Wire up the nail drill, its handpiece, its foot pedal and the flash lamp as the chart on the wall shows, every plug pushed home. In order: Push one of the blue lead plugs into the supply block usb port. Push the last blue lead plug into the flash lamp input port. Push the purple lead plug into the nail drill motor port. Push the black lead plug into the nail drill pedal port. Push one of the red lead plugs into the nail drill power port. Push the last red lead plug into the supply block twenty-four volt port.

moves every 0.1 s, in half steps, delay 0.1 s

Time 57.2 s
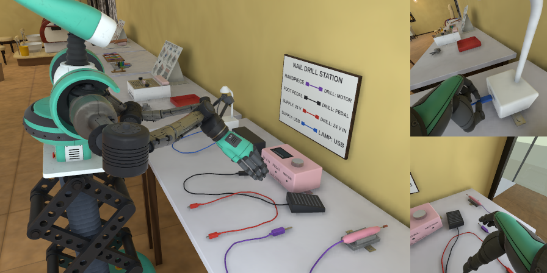C524 R532627480529591531574500432096t515488623i521606624m504606625r487607622l472604602e459576407 L510664639537591520546501411001t516465606i519444609m507455563r490457557l478459551e420628599

L518498505499482498500
L520496506502482499500
hold
L517498508499498498500
L515500508499500498500
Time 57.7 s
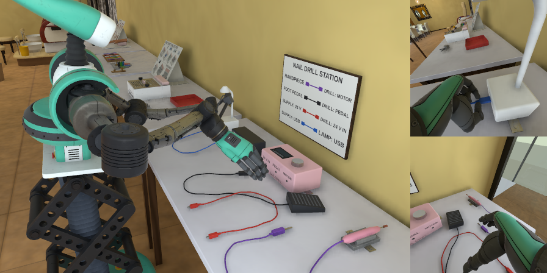C524 R532626480529591531574500432096t515488623i521606624m504606625r487607622l472604602e459576407 L511664639535591524556501417001t514465606i518443610m507455563r490457556l478459551e425625597

hold
hold
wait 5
Ri498500500m500487500r500495501
Ri496500500m500461491r500472499l501485506
Ri495500500m501444468r501440477l505454502
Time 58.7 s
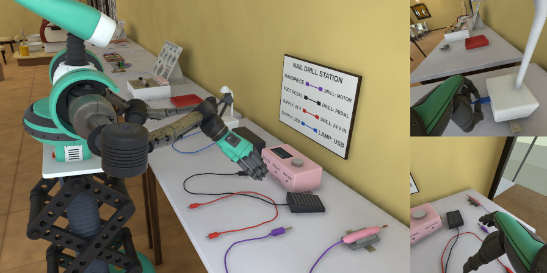C524 R532626480529591531574500432096t515488623i520606624m504598625r487603622l472604603e459576407 L511664639535591524556500417001t514465606i519444609m507455563r490457556l478459551e425625597

Rm502455454r502442452l507437477
Ri498500500m502478461r505468448l506454454
Rr502494469l504483458
Rr500500490l501499481
Rm500500498r500500498l500502495
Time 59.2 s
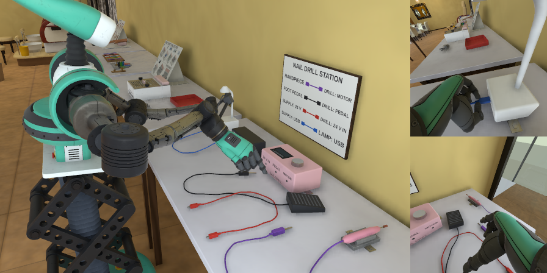C524 R532626480529591531574500432072t515488623i515605624m506543576r490540568l478538563e459576407 L511664639535591524556500417001t514465606i519444609m507455563r490457556l478459551e425625597

R505506497500502500500t500504501i500496501r500500498l501501497 L511500506500506500500t504488494i503513492
R511514486500506500500t500510501i500490501 L504500503500518500500t501498499i501503499
R517524474500512500500t500512501i500489501r500500499 L498500501500522500500t500501500i500499500
R520534462500518500500t500513500i500487500 L499500498498514501500t499502500i500498500
R519540451498520501500t500512500i500487500 L499496498t499502500i500498500
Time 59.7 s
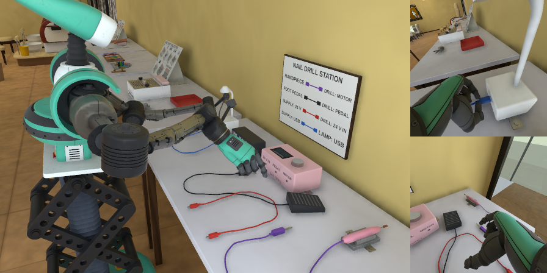C524 R535630476531590529569500428055t515499624i515594625m506544574r490540566l479539560e459576407 L511664639538590520546500411002t514466606i518443610m507455563r490457556l478459551e421628599

R520540449500520500500t500513500i500487500 L494484496500502500500t500503500i500497500
R520540449500522500500t500514500i500487500 L486468493t501507501i499491499m500501503r500501502l500501502e488502512
R521538450500522500500t500512500i500488500 L473456490t502510501i499489498m500501507r500503504l501503503e482506517
R519540451500522500500t500510500i500495500 L457448494500506500500t503506501i499492499m500501508r500502506l501502505
R519540451500520500500t500501500i500496500 L436444501499518503500t502501499m499500506r500501505
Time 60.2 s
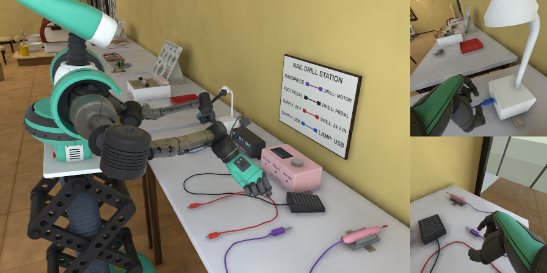C524 R541642462536591523553500415025t515518624i516574625m506544574r490540566l479539559e459578407 L507656637538590519544500410016t515476607i517432608m507457568r490459559l479461554e415630602

R520540453500520500500t500502500 L420442509499526503500m499500504r500500504l500500503
R521544459500518500500 L410444516498530501500t501499499m500500503r500501503
R519548469500514500500t501510498i501491498m500500498r500500499l500500499 L408444517498532501500m500500502r500500502l500500502
R516546482498510501500t500501500i499500500m499500500r500500501l499500500 L408444517501534502500i500501499r500500502
R512538492t500506499i500494499m500500499r500500499l500500499 L413444517501532502500l500500502e405488543
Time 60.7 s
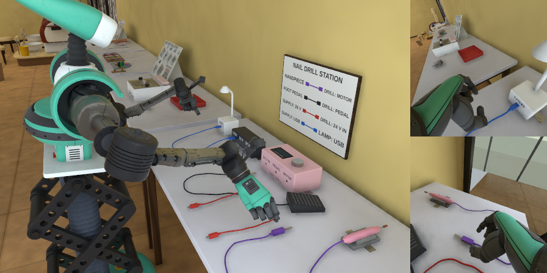C524 R546654451538591517539501408015t516525624i516567624m506543573r490540565l479539559e463581410 L485640640542590508520500402017t517475606i517430608m506457574r490460565l479461558e391634614

R506524499499502498500t499497501i499504501m500500501r500500501l500500501 L419448516499530503500
R503512501 L431454513498526501500
L449466509500518500500
L469480506501510502500
L486492504
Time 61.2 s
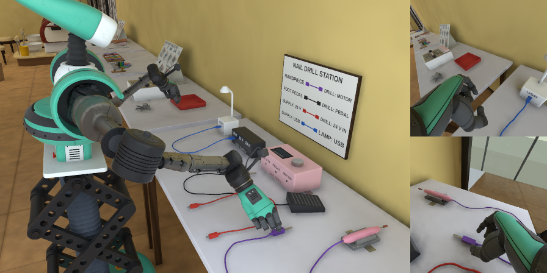C524 R548659450539591516537500407019t515523624i515571625m506543574r490540566l479539560e464582411 L467628642543590499497501400016t517475606i517431607m506457574r490460566l478461560e374631619

L496498502500502500500
hold
hold
L500498500
hold
R503504501
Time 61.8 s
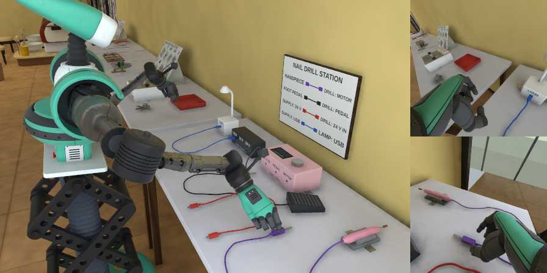C524 R548659450539591516537500407019t515523624i515571625m506543574r490540566l479539560e464582411 L466627643542591499495501400016t517475606i517431607m506457574r490460566l478461560e373631619

R508512503
R513520505 L500500500
R514522507
R511522506502498499500
R508520503
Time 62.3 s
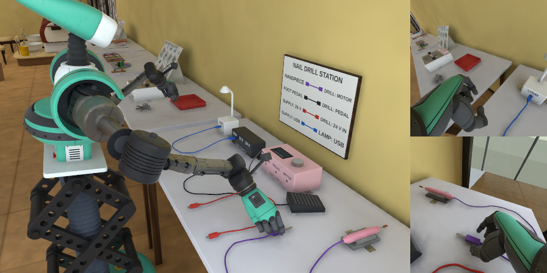C524 R551664452539591516538500407019t515523625i515571625m506543574r490540566l479539560e467584414 L466628643542591499495501400016t517475606i517431607m506457574r490460566l478461560e373631619

R506520504500500500500
R505518502
R504514503
R503514501
hold
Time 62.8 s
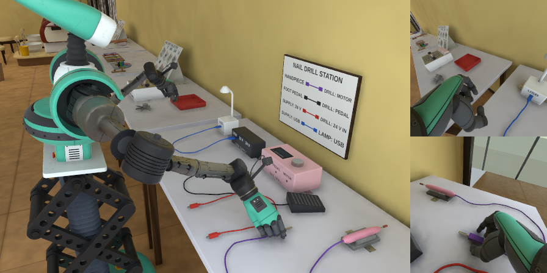C524 R552666452540590517538500407019t515524624i515571625m506543574r490540566l479539560e469585415 L465627643543590499495501400016t517475606i517431607m506457574r490460566l478461560e373631619

Rt500498500
hold
R503510501t500504500i500496500
R503500501t500503500
R503494501t500504500i500495500
R502494499t500504500i500495500
